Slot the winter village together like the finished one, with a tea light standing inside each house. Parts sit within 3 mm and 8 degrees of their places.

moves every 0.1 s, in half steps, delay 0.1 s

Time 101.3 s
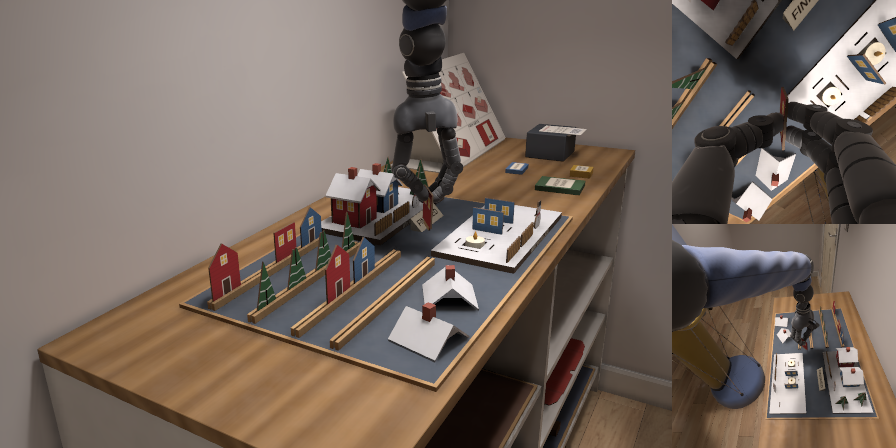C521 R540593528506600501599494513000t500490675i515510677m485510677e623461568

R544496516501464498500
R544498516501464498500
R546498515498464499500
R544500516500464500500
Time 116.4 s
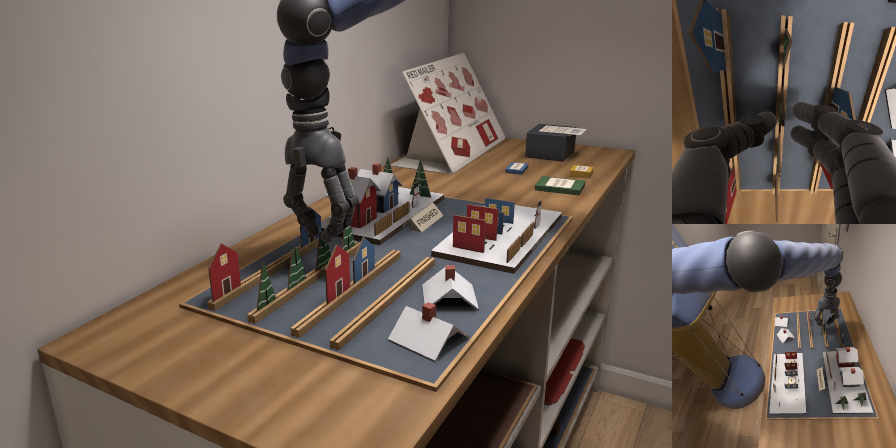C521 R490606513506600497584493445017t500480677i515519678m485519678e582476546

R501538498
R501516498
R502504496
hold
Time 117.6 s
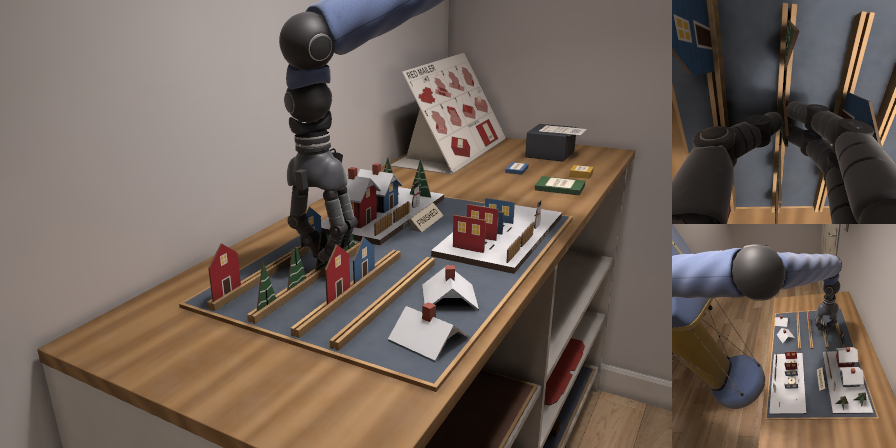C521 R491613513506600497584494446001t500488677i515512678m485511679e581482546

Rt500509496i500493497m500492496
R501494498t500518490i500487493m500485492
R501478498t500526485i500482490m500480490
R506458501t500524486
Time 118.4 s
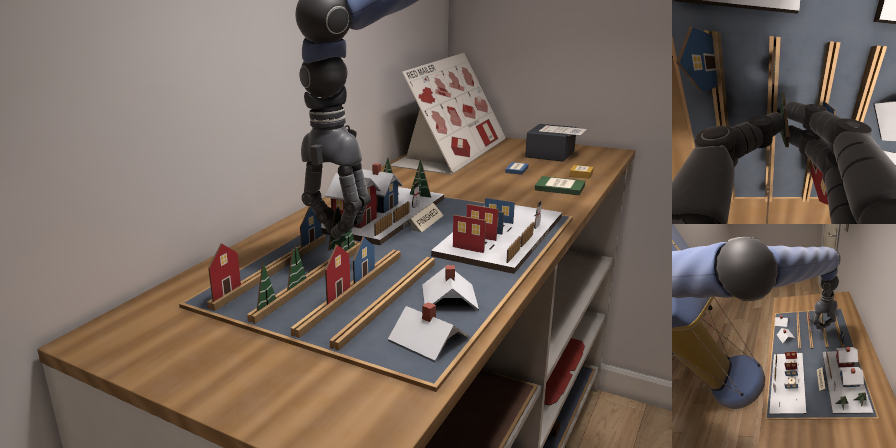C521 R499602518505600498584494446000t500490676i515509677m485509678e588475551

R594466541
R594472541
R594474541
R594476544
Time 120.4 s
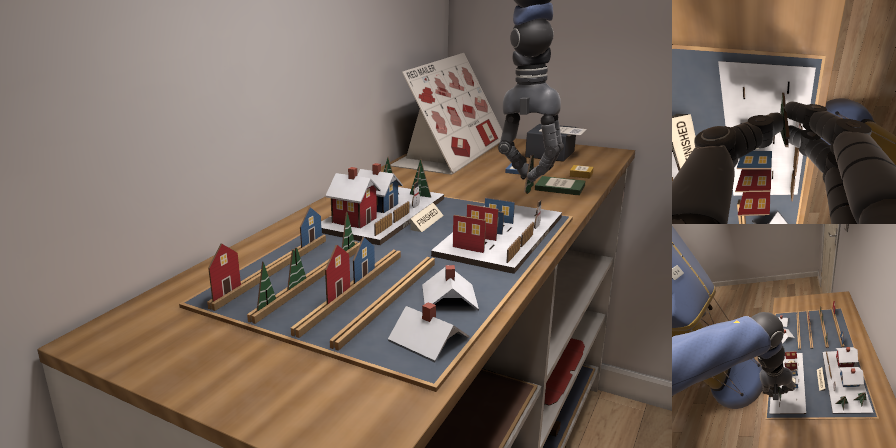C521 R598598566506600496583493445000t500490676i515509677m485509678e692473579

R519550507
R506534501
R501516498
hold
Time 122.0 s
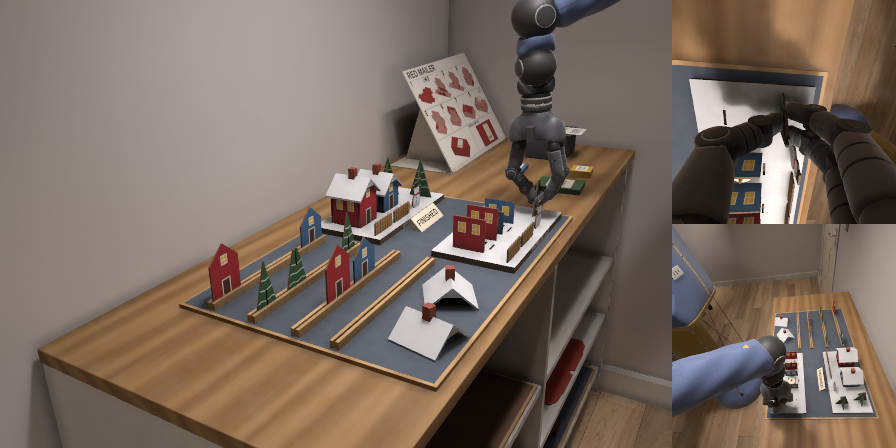C521 R602612567509600495584490447000t500490676i515509677m485509678e692479580

hold
R501500498
hold
Rt500522488i500483492m500481491
Rt500511495i500492496m500491496
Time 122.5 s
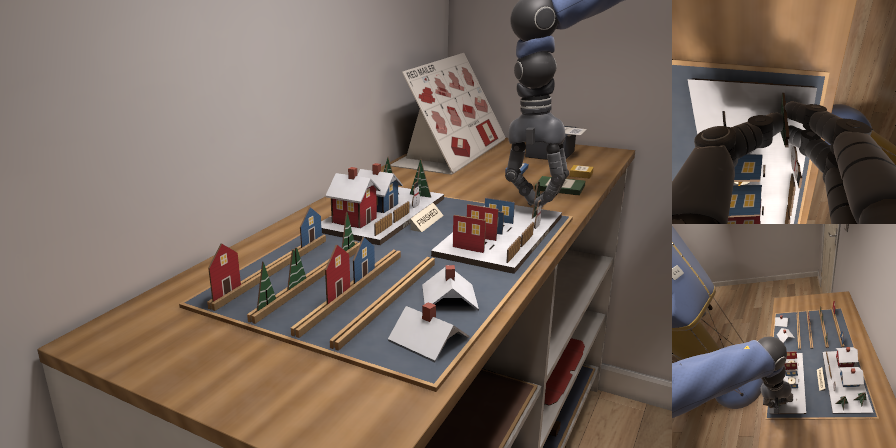C521 R602612567509600495584490447000t500490676i515509677m485509678e692479580

R502496496t500499500i500500501m500500501
Rt500498500i500501500m500502500
R499496497t500498500i500503500m500503500
R499484497t500497499i500504499m500504499e498492499
R499464497t500493500i500507500m500508500e510484498
R498438495e513478496
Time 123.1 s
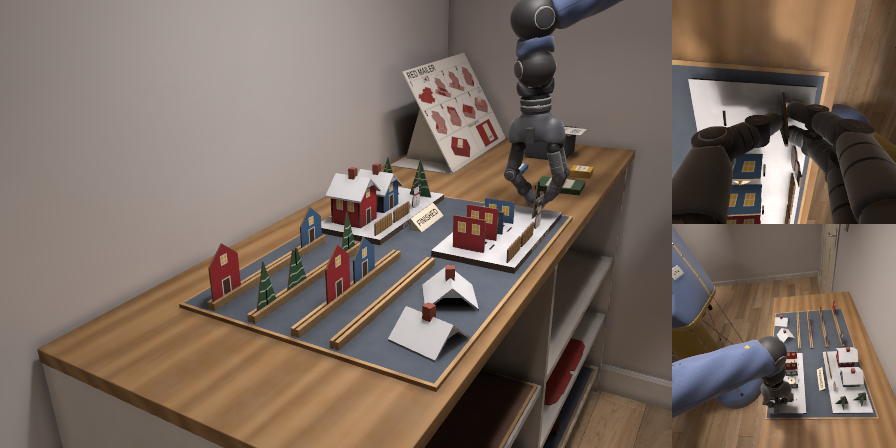C521 R602611567509600495584490447003t500486676i515512677m485512678e692479580

R494414490e512470495
R471410478i500502500
R440426463500500500500
R418446449
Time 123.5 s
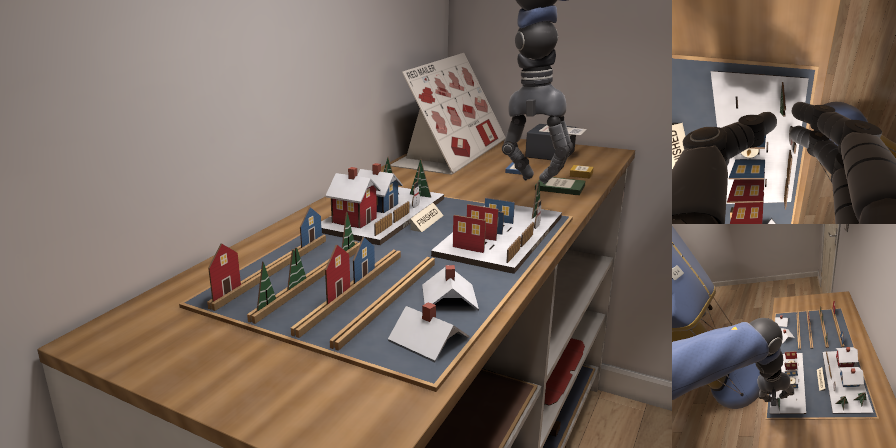C521 R600596566508600496584491447016t500480676i515518678m485519678e693472579

R408460446e409470503
R407470444500500500500e406470499
R408474442
R408476442
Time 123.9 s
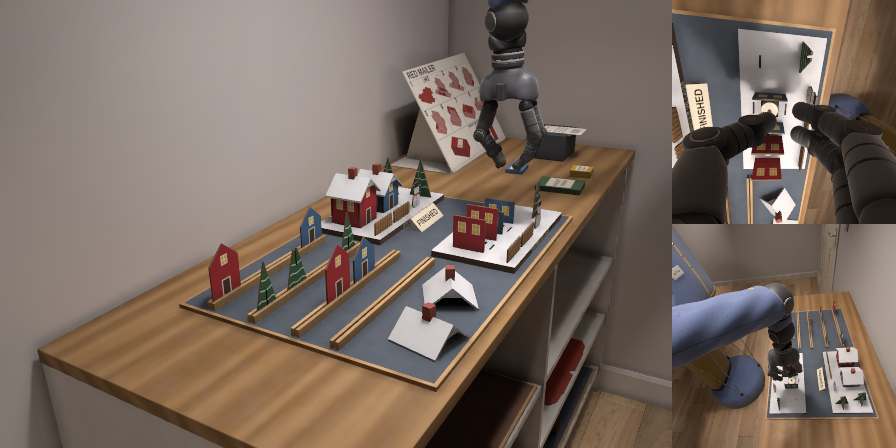C521 R581587556508600496584491447016t500480676i515519678m485519678e674465579

R408480442
R406484443501502503500e396470480
R407488441e393458472
R407488441e398468471
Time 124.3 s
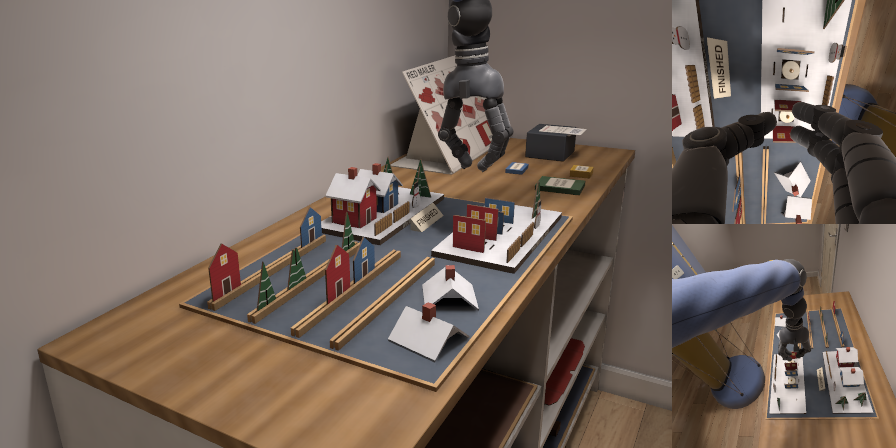C521 R562584544508600496584491446016t500480676i515519678m485519678e652461576

R408490442e406488472
R407492444
R407494444
R407496444
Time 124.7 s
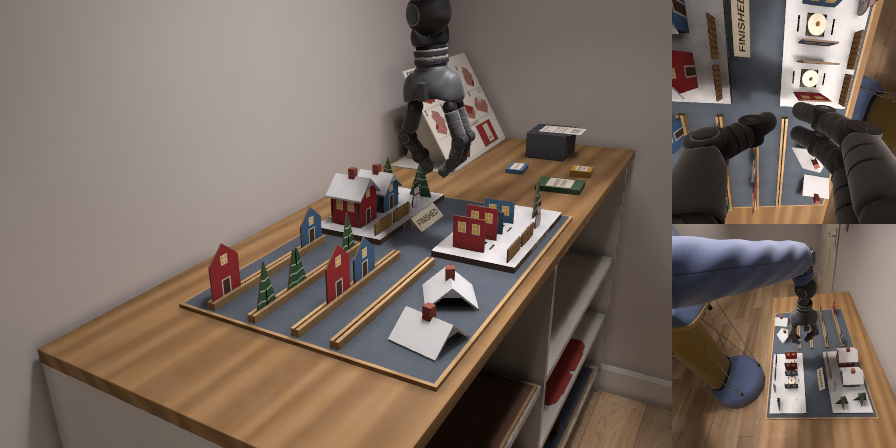C521 R542582532508600496584492446016t500480676i515519678m485519678e630455570

R408498442501500503500e409506463
R407498441e409506458
R406502443e411510455
R407506444e411514450
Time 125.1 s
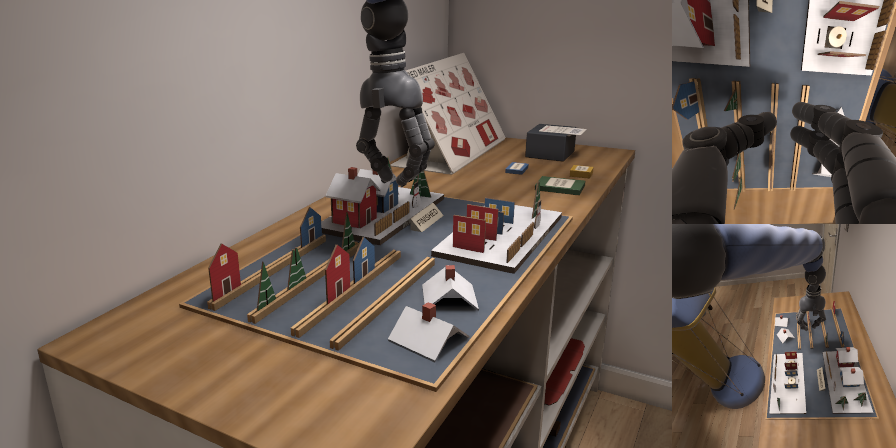C521 R521582521507600497584492446016t500480676i515519678m485519678e609456561

R407506444
R407510441501500503500
R408516442
R409520445
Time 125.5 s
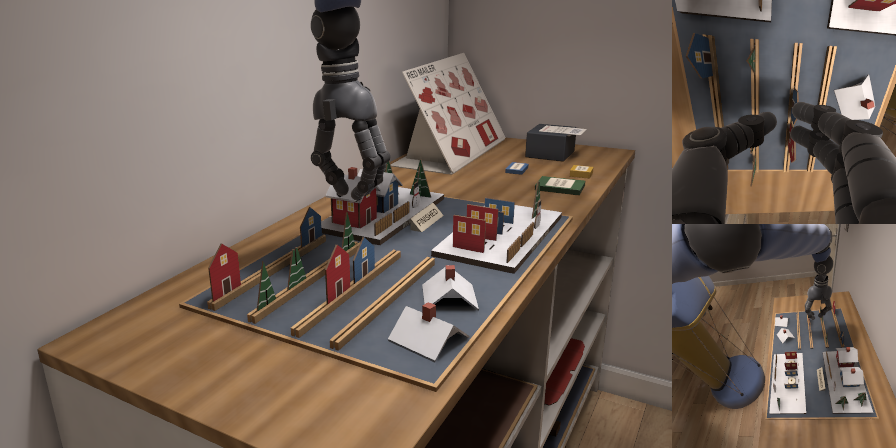C521 R501585509507600497584492446016t500480676i515519678m485519678e590459549

R411528446501500503500e421528435
R425548453e432544445
R447568466e447558459
R473580482501502503500e464560475
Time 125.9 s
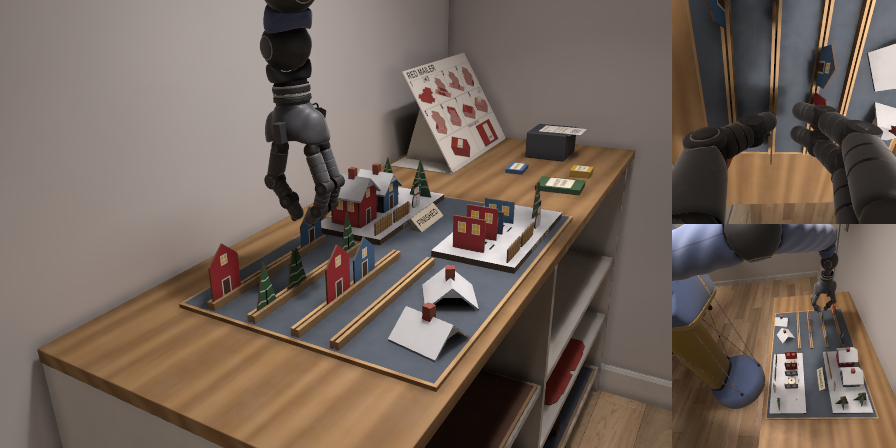C521 R483592498507600497584493446016t500480676i515519678m485519678e573465536

R490576493
R499560497e491556500
R504546500e497552505
R503532499
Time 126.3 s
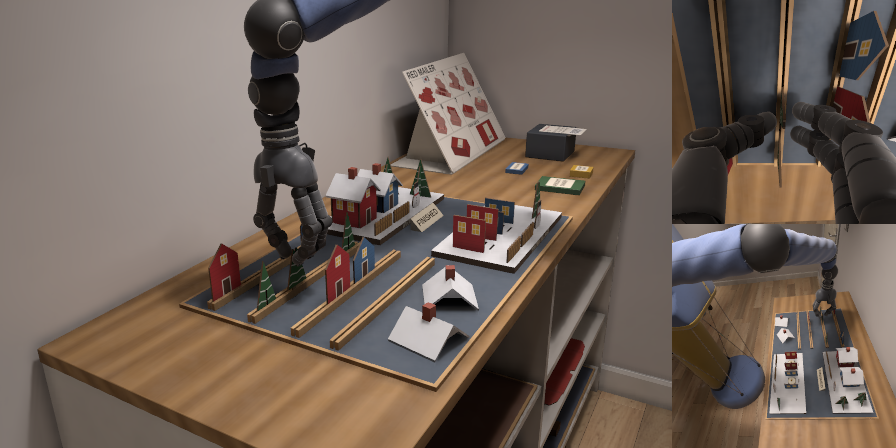C521 R479607496506600497583493445016t500480676i515519678m485519678e568476533

R501524498
R500514496
hold
hold
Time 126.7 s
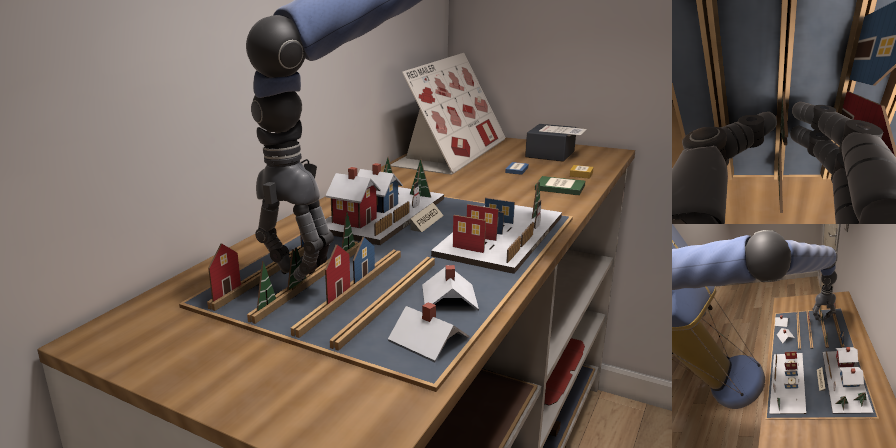C521 R479613496506600497583493445016t500480676i515519678m485519678e568481533

Rm500499500
Rt500504501i500496501m500495500
hold
Rt500504500i500495500m500495500
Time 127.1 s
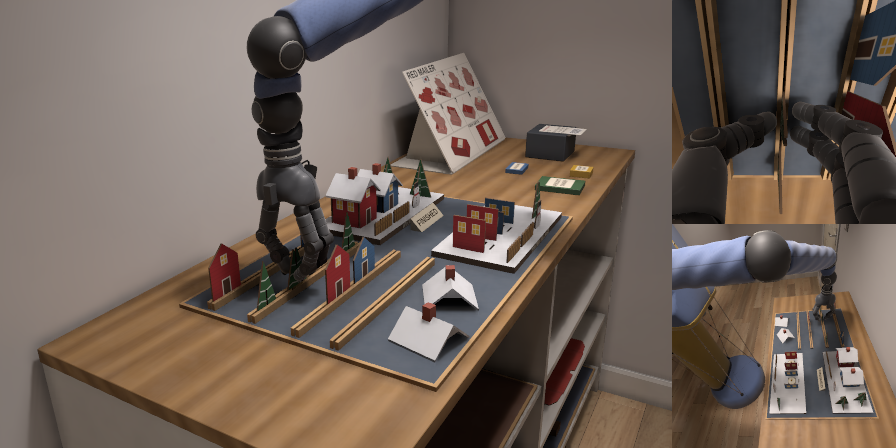C521 R479613496506600497583494445015t500481676i515518678m485518678e568481533

Rt500506500i500494500m500494500
Rt500506500i500494500m500495500
Rt500505500i500494500m500494500
Rt500501499i500499499m500498499
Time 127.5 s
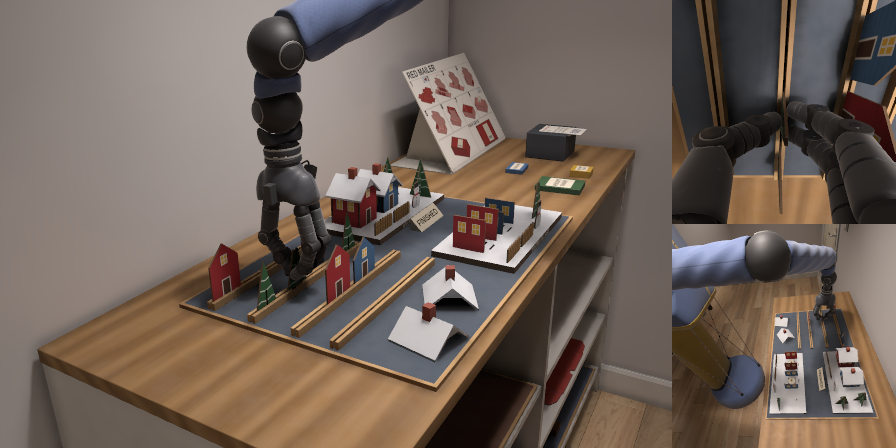C521 R479613496506600497583494445002t500487677i515512679m485511678e568481533

Rt500511495i500492496m500492496
R501498498t500520489i500485492m500485492
Rt500525486i500481491m500481491
hold
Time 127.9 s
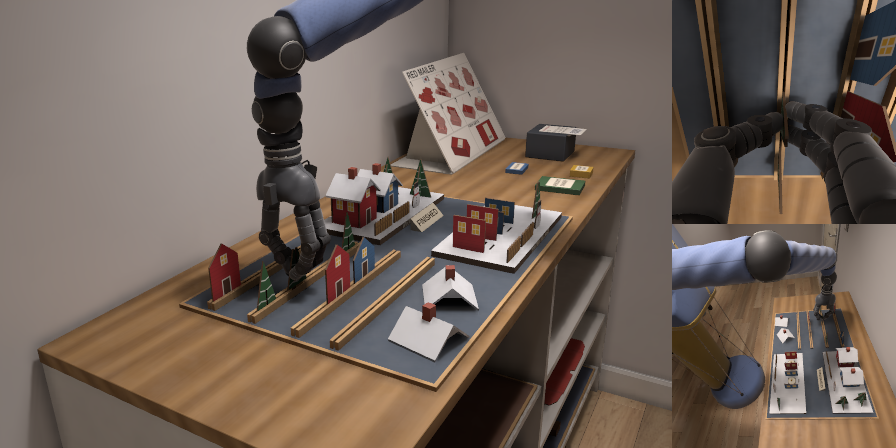C521 R479613496506600497583494445000t500489676i515510678m485509678e568481533

R499496497m500481491
R499484497t500523488
R502464496
R523448512
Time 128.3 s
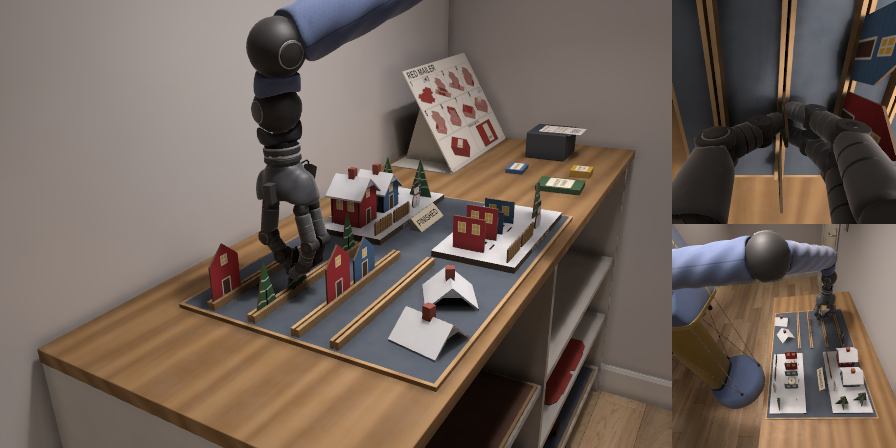C521 R479613496506600497583494445000t500490676i515509677m485509678e568481533

R550442534
R574448553
R584458561
R584466563e576474561
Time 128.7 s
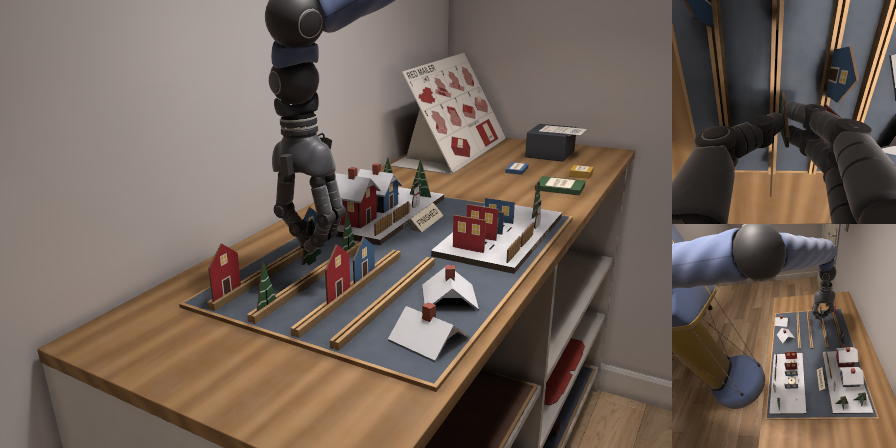C521 R488602503505600497583494445000t500490676i515509677m485509678e578473542

R585470562e576472554
R585472562
R588476561
R589476563
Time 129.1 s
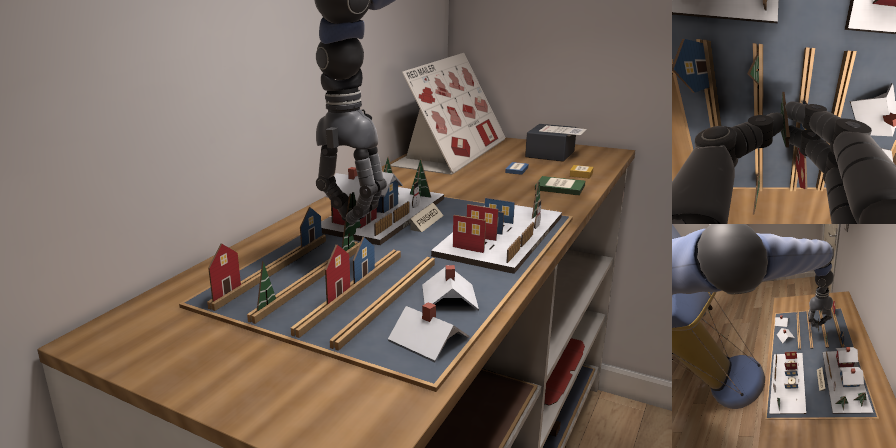C521 R506596516505600497583494445000t500490676i515509677m485509678e596467555

R589480563
R588482565499500497500e585488541
R588484565e586488537
R587486562e588490534
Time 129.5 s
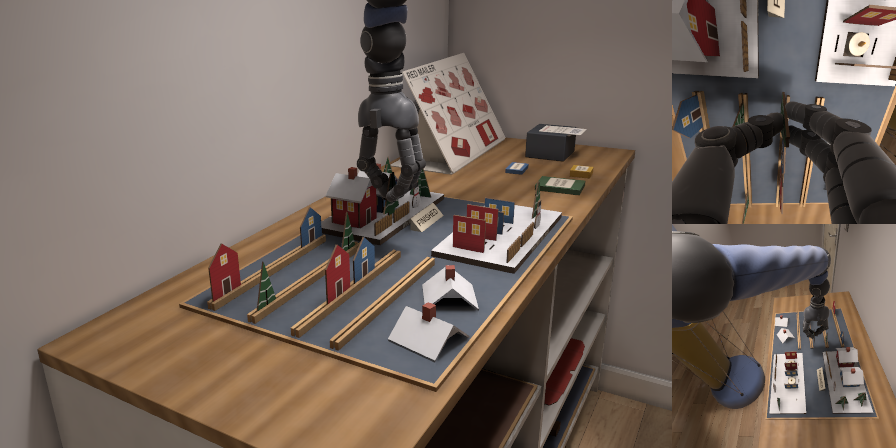C521 R527591532505600496583494445000t500490676i515509677m485509678e620463568

R589488563
R589492563
R588494565
R589496563e587506522
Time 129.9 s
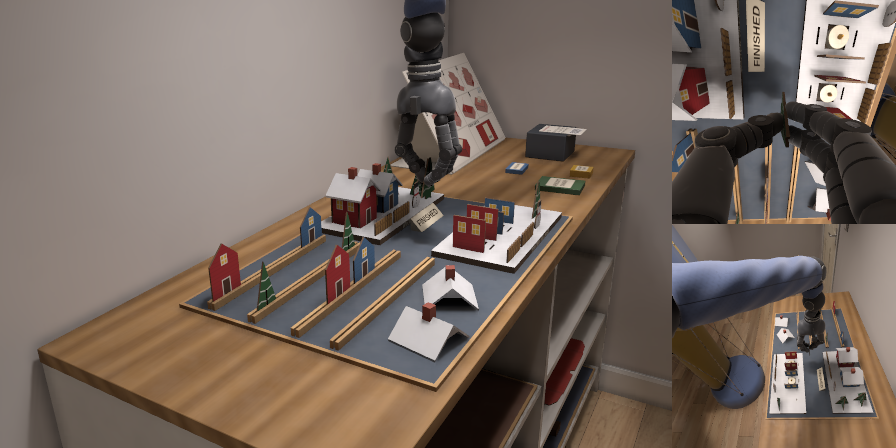C521 R544590545505600496583493445000t500490676i515509677m485509678e636462573

R589500563e589504519
R589506563e587508515
R587512562501500498500
R587520562
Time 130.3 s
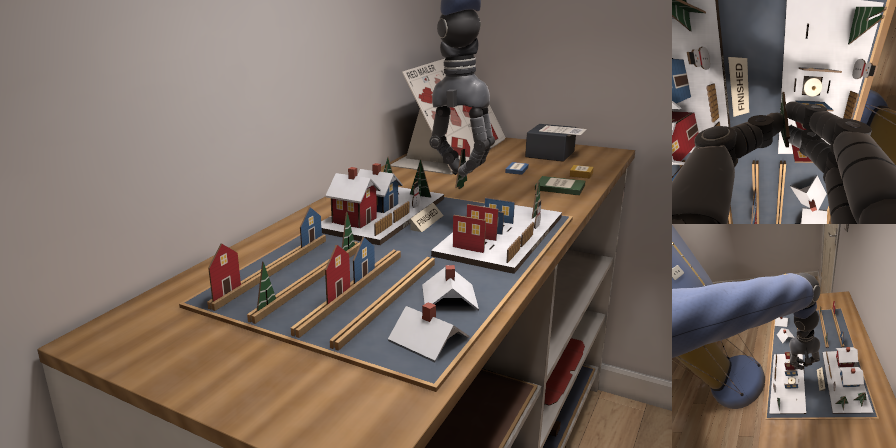C521 R562591559506600496584493445000t500490676i515509677m485509678e657463578

R584530561
R570540552e560526506
R552546538501500498500
R532544521
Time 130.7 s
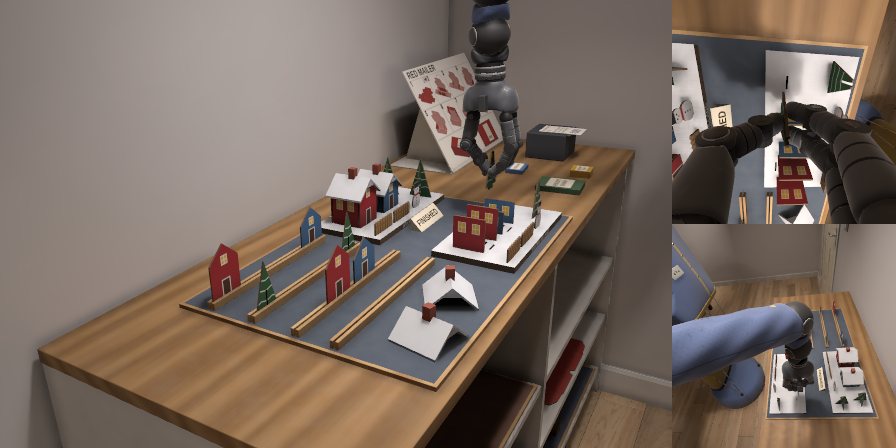C521 R580597572506600496583492445000t500490676i515509677m485509678e674468580

R516540508
R505530503
R503522499
R499512497
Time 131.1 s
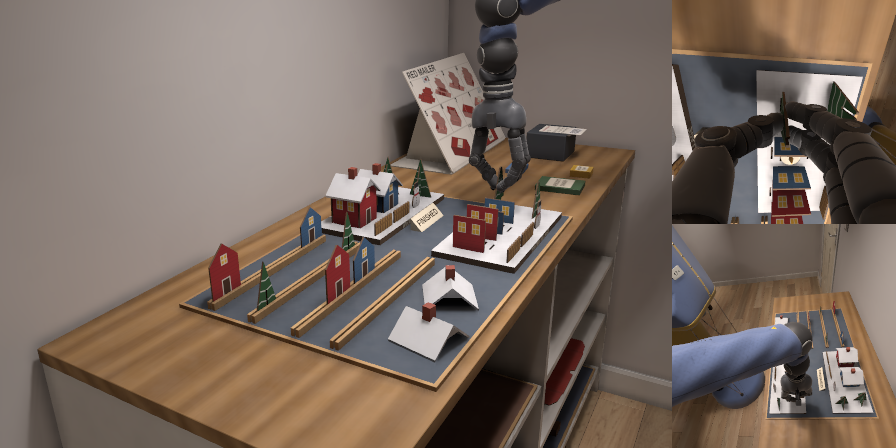C521 R584606575507600496583492446000t500490676i515509677m485509678e676472580

hold
R500498496
hold
hold
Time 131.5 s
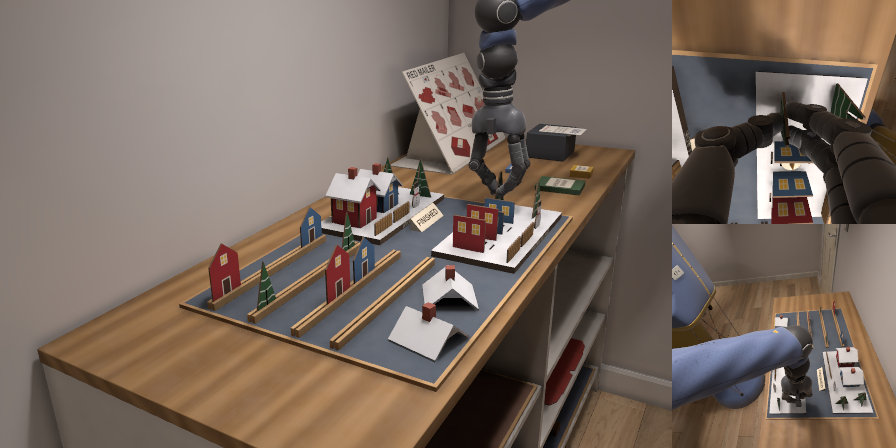C521 R584608575507600496583492445000t500490676i515509677m485509678e675473580

R501498498498500499500
R501502498
R501506498497498501500
R499506497
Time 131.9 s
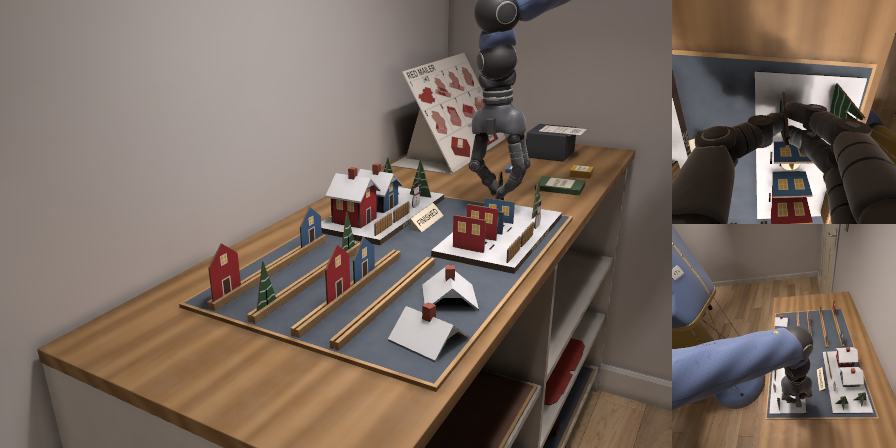C521 R584609575507600495583491445000t500490676i515509677m485509678e675474580

R501504498
R499506497
R502508496
R502508496
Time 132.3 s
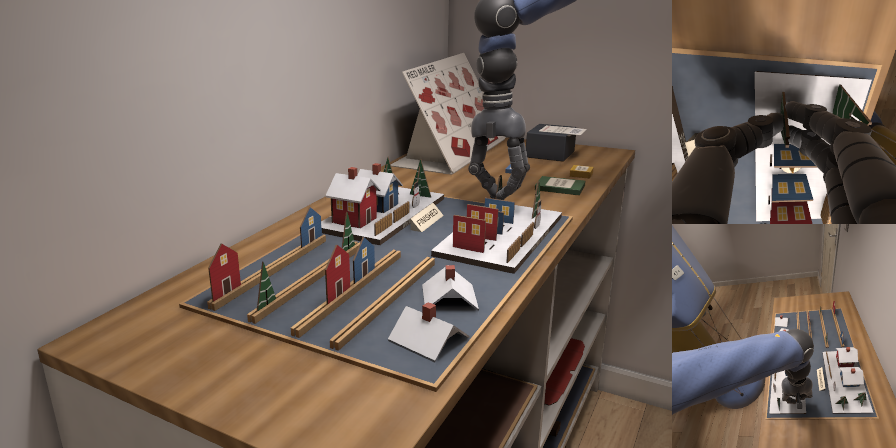C521 R584611575507600494584491446000t500490676i515509677m485509678e675475581

R501506498
R499504497
hold
hold
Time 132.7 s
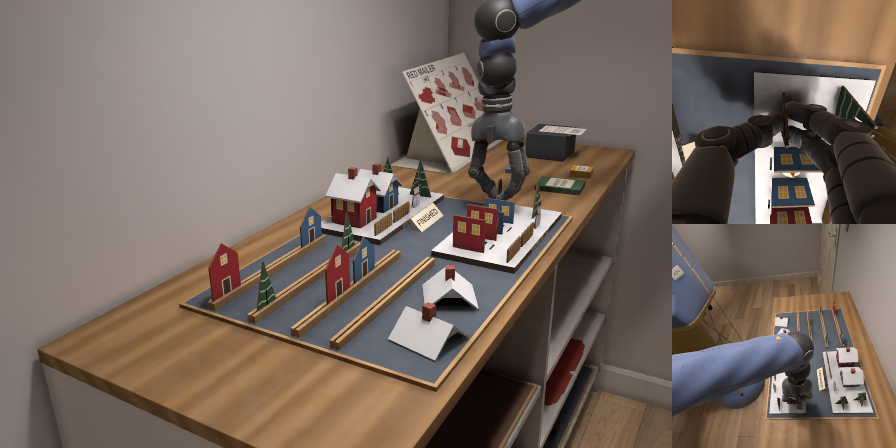C521 R584612575507600494584491446000t500490676i515509677m485509678e674475581

R501498498t500515493i500488495m500487494
Rt500504499i500497499m500497499
R499496497t500499500i500501500m500501500
R500492496t500498500i500502500m500502500
R502478496t500497500i500503500m500503500e496490498
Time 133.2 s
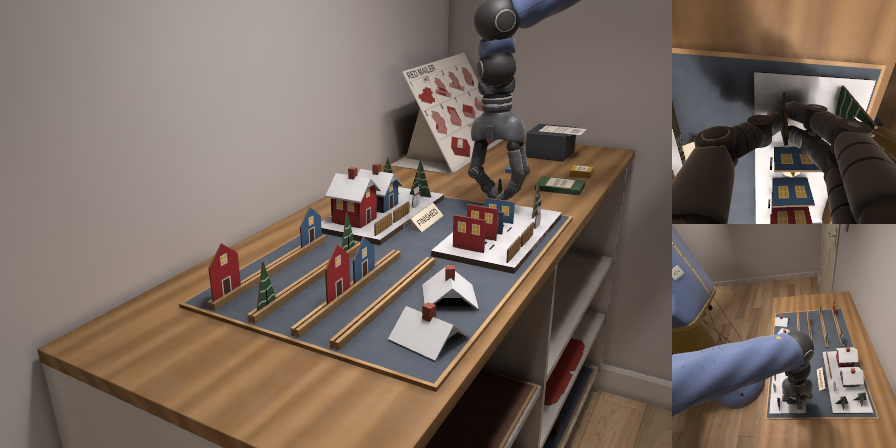C521 R584612575507600494584491446000t500489676i515511678m485510678e674475581

R500456496t500495500i500505500m500506500
R496424494t500493500i500507500m500507500
R490408484
R466414465e474464494
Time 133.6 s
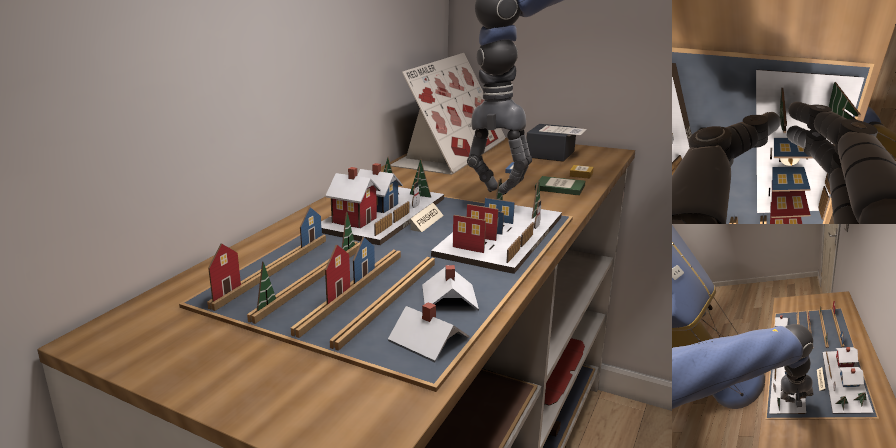C521 R584604575507600494584491446010t500483676i515516678m485516678e677471580

R444436442e443466493
R426456429501500498500e427474494
R422468424e420482493
R424480421e417488491
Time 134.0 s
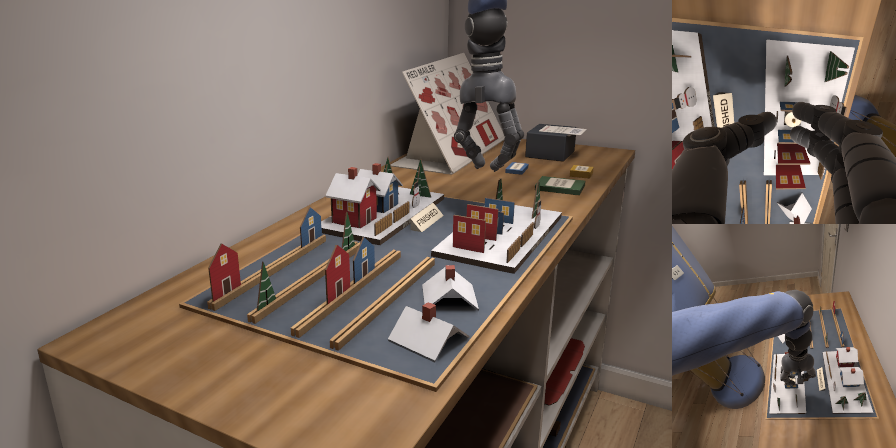C521 R574590565507600495584492446016t500480676i515519678m485519678e668464579

R425484422e416492489
R425490422e417494487
R424492421501500503500e412496482
R421496422
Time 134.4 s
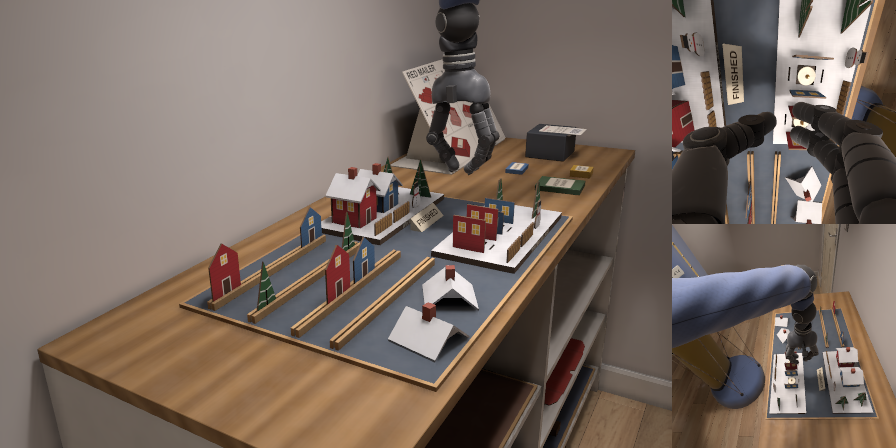C521 R557587549507600495584491446016t500480676i515519678m485519678e649461576

R421500422
R423502422
R424504421e408504469
R423506422
